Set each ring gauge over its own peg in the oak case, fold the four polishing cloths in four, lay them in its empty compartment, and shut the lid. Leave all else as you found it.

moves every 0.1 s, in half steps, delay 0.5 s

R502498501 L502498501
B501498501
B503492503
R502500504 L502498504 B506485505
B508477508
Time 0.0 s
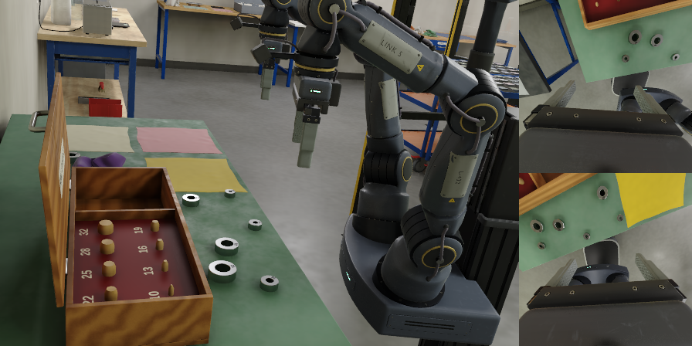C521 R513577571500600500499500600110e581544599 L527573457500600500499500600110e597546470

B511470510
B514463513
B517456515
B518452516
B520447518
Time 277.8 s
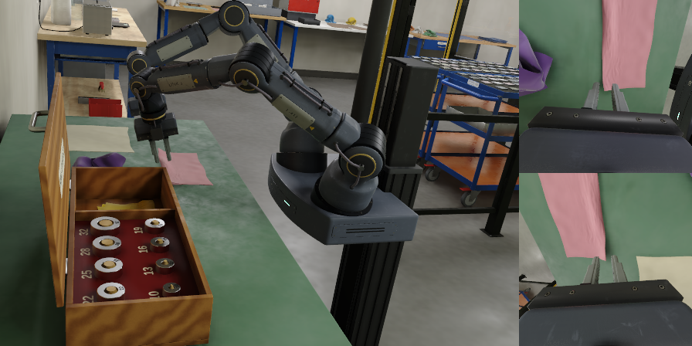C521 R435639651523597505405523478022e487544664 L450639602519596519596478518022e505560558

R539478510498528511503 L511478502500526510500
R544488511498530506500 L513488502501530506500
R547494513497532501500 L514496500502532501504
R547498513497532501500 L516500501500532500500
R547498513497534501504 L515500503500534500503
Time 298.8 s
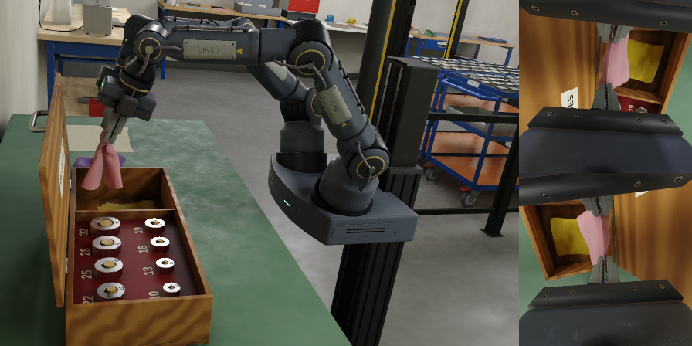C521 R425602542473593476410466473005e492551616 L431602522463593504590534528002e531540525

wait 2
R503504502 L503504502
R503512502 L503512502
R501518503499500504500 L502518501499500502500
R501522503498500506500 L501524503499500504500
R499528502498500506500 L499528502497500508500
R494532501497500508500 L494530501496500509500
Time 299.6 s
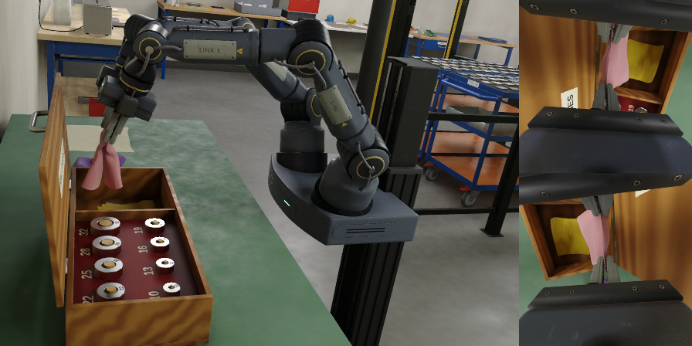C521 R425602542473593476410466473005e492551616 L431602522463593504590534528002e531540525

R489534498497500512500 L489534498498500511500
R487536498497500512500 L485536497497500512500
R485538497497500512500 L483538496497500512500
R481538496495500514500 L482538495495500514500
R482534495495500514500 L482534495495500514500
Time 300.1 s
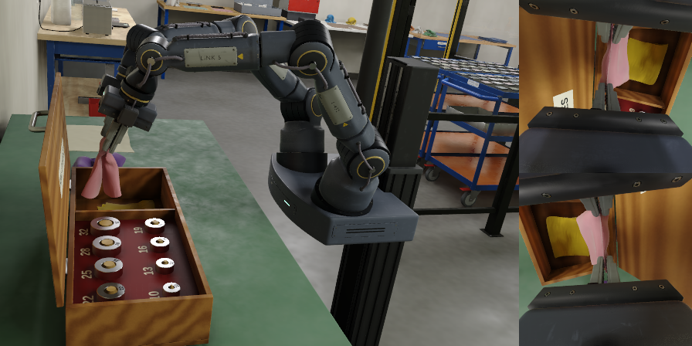C521 R425608542469592476411463473005e492550618 L431608522460592503589537527002e532540524

R483532496497498512500 L483532496497500512500
R482528498498500511500 L483528496498500511500
R484524499496500509500 L484524499496500509500
R489520498497500508500 L488520497496500509500
R493514500498500506500 L493514500
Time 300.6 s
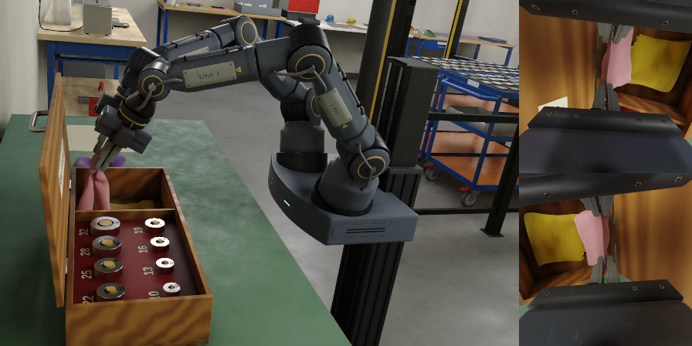C521 R421617541460588473415454474005e492551618 L427617520452588501585546526002e530542522

R502506501 L502506501
R508502506 L509502504499498502500
R514498507 L515500506
R519500508 L519500508
R520504509 L522504507
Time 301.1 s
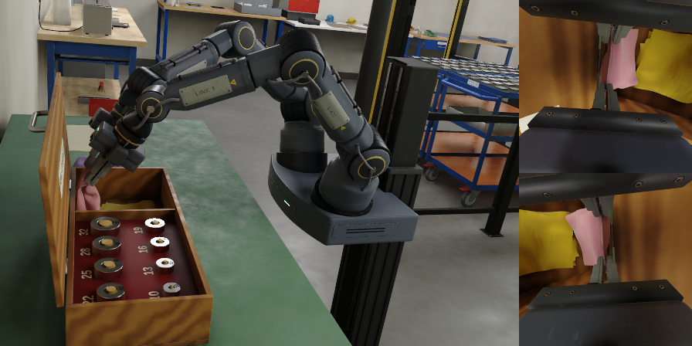C521 R415626539451582470421444476005e491553615 L421626519442582498579557524002e527545522

R523506509 L524504507
R525506510 L526504508
R526506511 L526506508
R526506511 L525506510
R525504510 L526506508
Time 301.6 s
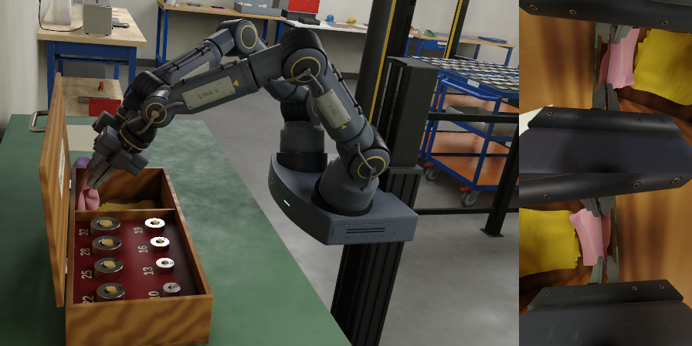C521 R418628540450581469421443476005e492551615 L424628519441581497578558525002e528544523

R522506507 L522506507
R519506508 L519506508
R515504506 L515504506
R514502505 L514502505
hold
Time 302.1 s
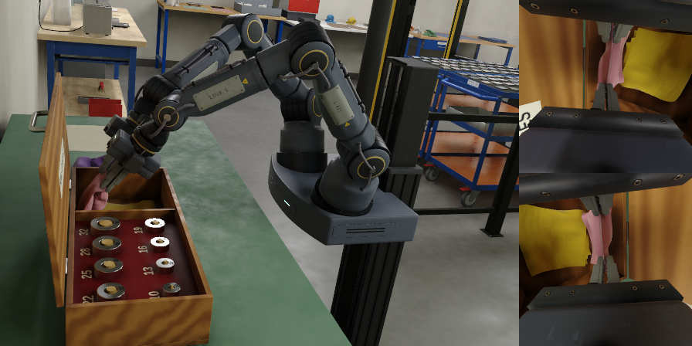C521 R424630542450581469421443476005e496547616 L430630521441581497578558525002e532541523

L503500502
R501500503
hold
hold
hold
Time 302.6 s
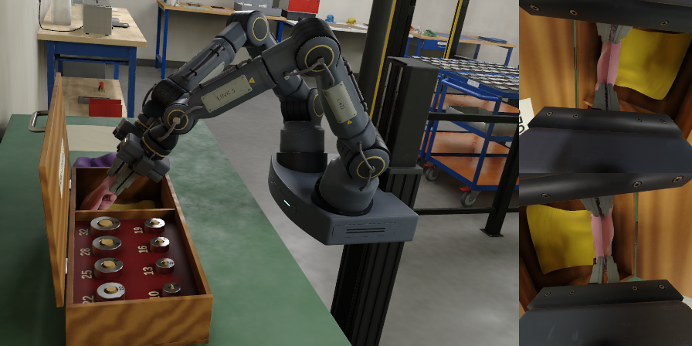C521 R428631543451581469421443476005e499545616 L434631523441581497578558525002e534539524

R507498505 L505498503501500498500
R513498506501500498500 L511498505
R520496506502500497500 L520496506499500497500
R523496509501500496500 L523496509501500496500
R525496510501500496500 L526498508502500494500
R528498509502500494500 L528498509502500494500
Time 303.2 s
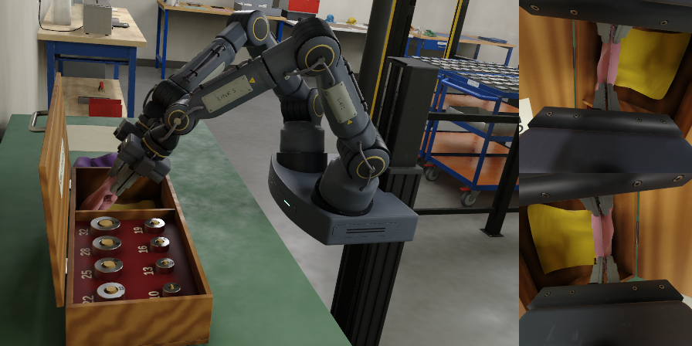C521 R429632543451581469421443476005e499545616 L435632523441581497578558525002e534539524

R528498509502500494500 L526496508502500494500
R525498510502500494500 L525498510502500494500
R522500507502500494500 L522502507500500493500
R517506507502500494500 L517506507502500494500
R514510507502500494500 L515510506502500494500
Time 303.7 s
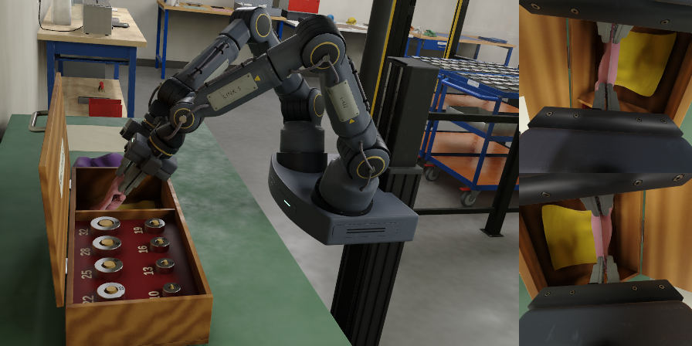C521 R433631545453583470420445476005e500542618 L439631524444583498580555525002e536537524

R511514505502500494500 L511512505502500494500
R511516505503500492500 L509516504502500494500
R509518504503500492500 L509518504502500494500
R511518505503500492500 L511518505501500491500
R511518505503500492500 L512518503501500491500
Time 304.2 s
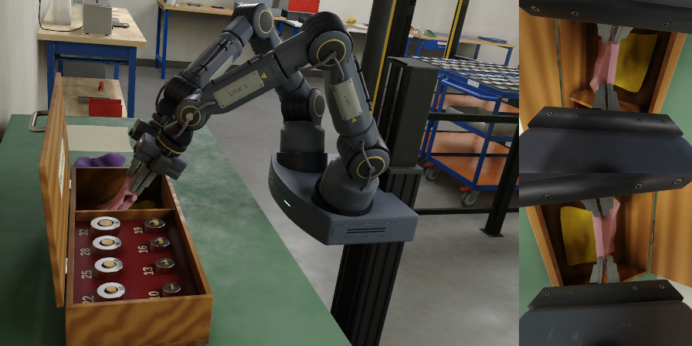C521 R440632547458586472417451475005e501541619 L446632526449586500583549526002e539535524

R511516505502500494500 L511518505502500494500
R509516504502500494500 L509516504502500494500
R507512505501500496500 L508510503502500494500
R505508503501500496500 L506508502
hold
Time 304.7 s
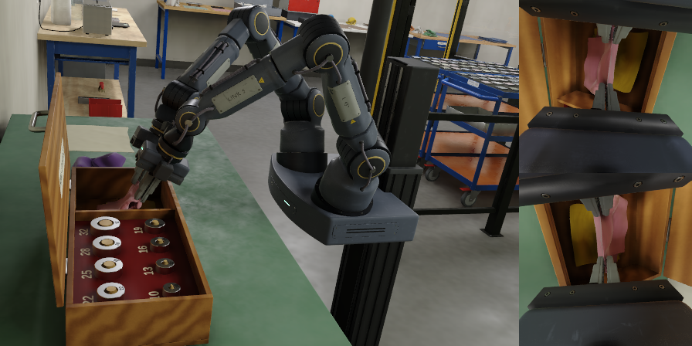C521 R442637547464590474413458474005e499543619 L448637527455589501586543527002e537537523

hold
hold
R505498503502500497500 L505498503501500496500
R509500504503500492500 L509500504502500489500
R513502506503500488500 L514502505503500488500
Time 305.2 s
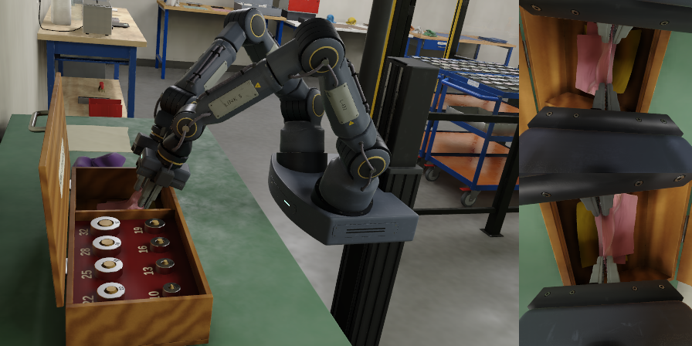C521 R444641548469592475411462473005e496545619 L450641527460592503588538527002e535538522

R514502507503500485500 L515502506505500486500
R514502507504500483500 L515502506504500483500
R515504506505500482500 L515502506505500482500
R514502505505500486500 L513500506505500486500
R511500505504500491500 L509500504502500489500
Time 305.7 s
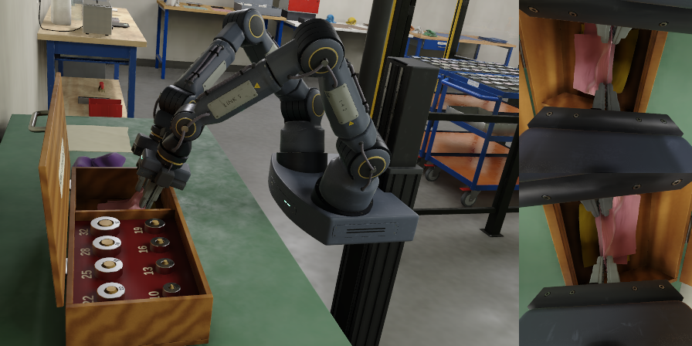C521 R445641548472593477410466473005e496545620 L451641528463593504590534528002e535539522

R507498505
L503498502
L503498502500500500500
hold
R502498501500500500510 L502498501500500500510
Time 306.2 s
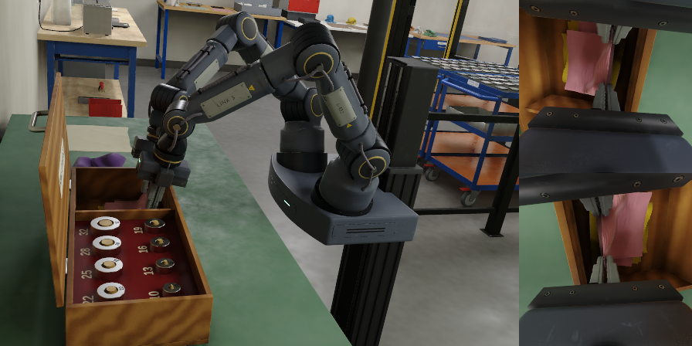C521 R449642549486597481406481471005e492548621 L455642529477597509594520529002e533541521

R502498501500500500505 L502498501500500500508
hold
hold
hold
hold
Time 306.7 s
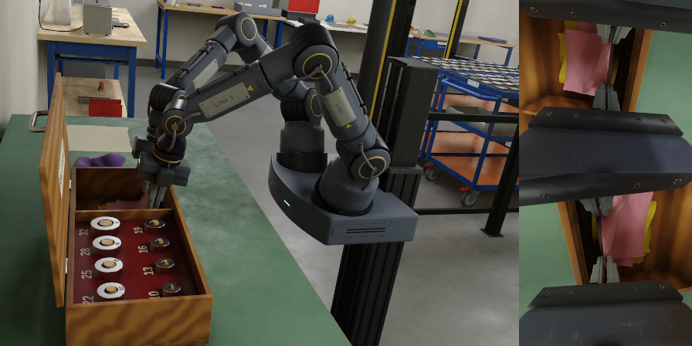C521 R449642550488598481406483471005e491549621 L455642529479597509594517529002e533541521

R501498503500500500511 L501498503500500500510
hold
hold
hold
hold
hold
